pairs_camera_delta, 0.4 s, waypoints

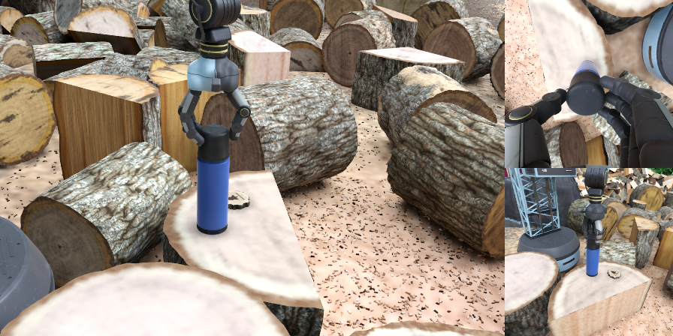R -93 -84 1236, -6 90 42, -100 -2 -9, 66, tips 0 -51 175, 30 27 177, 0 39 178, -30 27 178. Camera 1026, 6 -90 -43

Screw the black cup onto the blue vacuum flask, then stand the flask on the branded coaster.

position x=+11 y=-36 z=+6 rotation rx=+0.6 ry=-1.5 rz=-0.7 grip=-15 thumb thumb_x=+0 thumb_y=+31 thumb_z=-5 index index_x=+0 index_y=-13 index_z=-3 middle middle_x=+0 middle_y=-18 middle_z=-4 ring ring_x=+0 ring_y=-13 ring_z=-4
